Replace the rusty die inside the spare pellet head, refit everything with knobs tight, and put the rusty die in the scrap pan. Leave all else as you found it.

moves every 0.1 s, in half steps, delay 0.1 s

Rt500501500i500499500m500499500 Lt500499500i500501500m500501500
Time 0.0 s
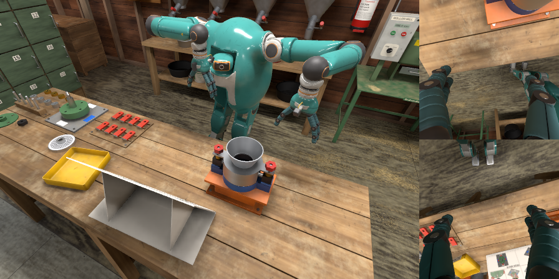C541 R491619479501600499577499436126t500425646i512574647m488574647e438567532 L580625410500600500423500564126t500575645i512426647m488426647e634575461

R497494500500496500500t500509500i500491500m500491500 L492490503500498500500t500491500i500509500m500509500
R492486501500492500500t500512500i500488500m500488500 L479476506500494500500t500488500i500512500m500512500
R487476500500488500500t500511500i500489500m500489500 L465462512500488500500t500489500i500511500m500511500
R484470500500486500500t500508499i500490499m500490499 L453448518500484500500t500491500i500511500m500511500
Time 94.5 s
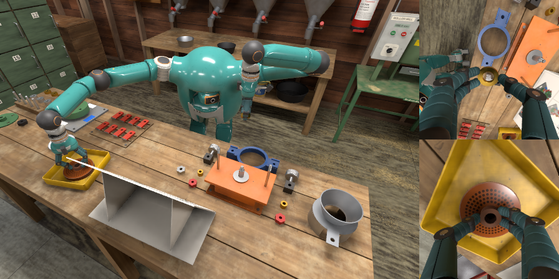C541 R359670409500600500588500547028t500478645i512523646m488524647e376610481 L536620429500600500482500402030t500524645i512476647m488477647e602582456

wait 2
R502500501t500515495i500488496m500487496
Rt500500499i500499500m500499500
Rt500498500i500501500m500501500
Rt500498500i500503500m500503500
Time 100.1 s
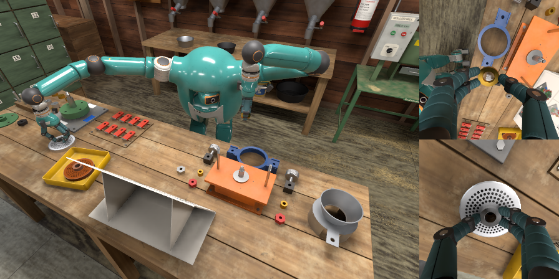C541 R318671452501600501600499510029t500478645i512524646m488524647e361605512 L536620429500600500482500402030t500525645i512477647m488478646e602582456

R510398506
R522388514
R534390522
R540394527
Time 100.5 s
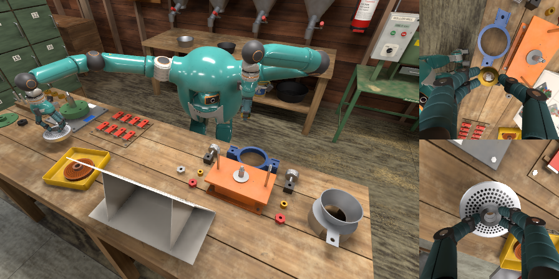C541 R320653454500600500600500509029t500478645i512524646m488523647e362600516 L536620429500600500482500402030t500525645i512477647m488478646e602582456

R545394528
R550396528
R557404523500496500500
R573422516500484500500
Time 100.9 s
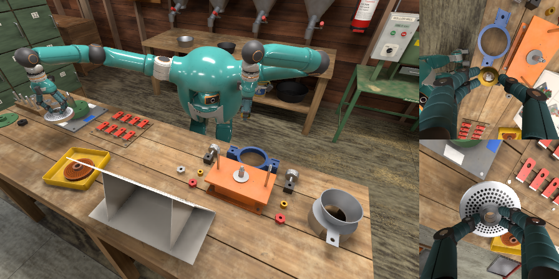C541 R330631460500600500600500509029t500478645i512524646m488523647e362595523 L536620429500600500482500402030t500525645i512477647m488478646e602582456

R591444505501472498500
R603468494501462498500
R608484485500456497500
R609492484500456497500
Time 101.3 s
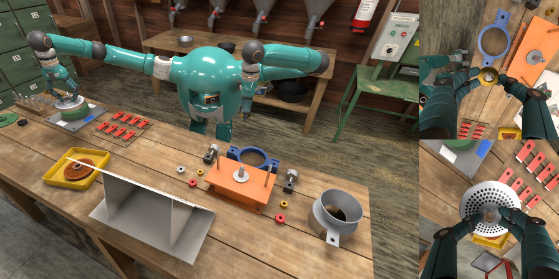C541 R348620461499600500596501528029t500478645i512524646m488523647e362593527 L536620429500600500482500402030t500525645i512477647m488478646e602582456

R611494485501456498500
R611494485501456498500e506490481
R612494483500456497500e507486474
R612492483500456497500e509486465
